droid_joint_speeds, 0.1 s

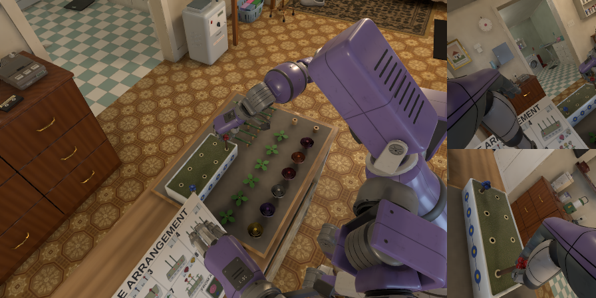R joints 119 40 -83 110 58 -66 30, 573 -61 127, 19 -14 -97, 76 65 5, 1, tips 15 33 124, 17 54 125, 6 44 67, -10 42 59. L joints 136 117 -59 127 123 -62 -2, 343 350 352, 40 -26 -88, -83 29 -47, 96, tips 15 12 123, 21 -106 124, 4 -106 125, -13 -107 122. Torso joints 338. Base. Camera 223 503 909, 33 -52 -78, -88 -46 -7

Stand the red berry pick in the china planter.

[-0.10, 0.00, -0.04, -0.01, -0.12, 0.07, 0.03, 1.00, 0.000, 0.000, 0.000, 0.000, 0.000, 0.000, 0.000, 0.000, 0.000, 0.000, 0.000, 0.000, 0.00, 0.00, 0.00, 0.00, 0.00, 0.00, 0.00, 0.00, 0.000, 0.000, 0.000, 0.000, 0.000, 0.000, 0.000, 0.000, 0.000, 0.000, 0.000, 0.000, 0.000, 0.000, 0.000, 0.00]
